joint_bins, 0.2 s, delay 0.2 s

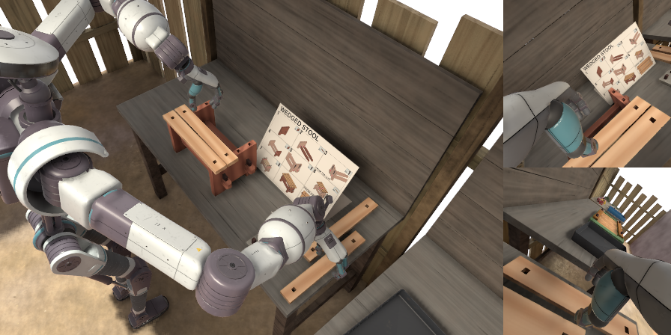R joints 88 73 -100 90 49 -80 121, 606 -675 63, 0 0 -100, 0 -100 0, 68, tips 21 14 153, 30 102 155, 6 102 155. L joints 117 36 -98 125 71 -77 80, 558 -12 343, -18 2 -98, -96 21 18, 55, tips 21 -20 153, 30 -96 155, 6 -95 154. Torso joints 531. Base. Camera 52 -949 1323, 37 48 -79, 79 -62 0

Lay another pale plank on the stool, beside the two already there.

127 128 128 127 128 130 128 146 128 128 128 128 128 128 128 128 128 128 128 128 128 128 128 128 117 128 128 128 128 128 128 128 128 128 128 128 128 128
